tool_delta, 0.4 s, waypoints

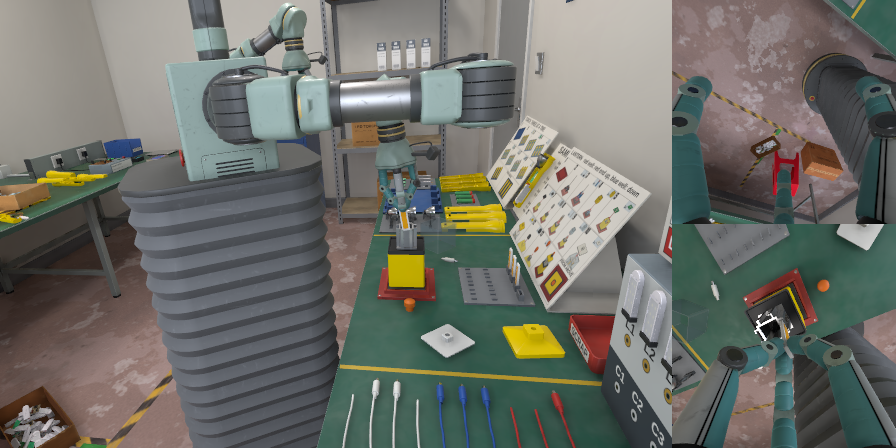R 127 310 881, 12 99 -1, -91 11 -39, 2, tips 0 -7 146, 10 6 147, -7 4 146. L -126 100 1397, 0 100 0, 76 0 -65, 142, tips 0 82 147, 71 -41 147, -71 -41 147. Base. Camera 532, -3 37 93, 100 8 0

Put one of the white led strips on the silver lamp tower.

R500496510495497500498t501507497i488490492m507501498 L500500500500500500500 B500500500
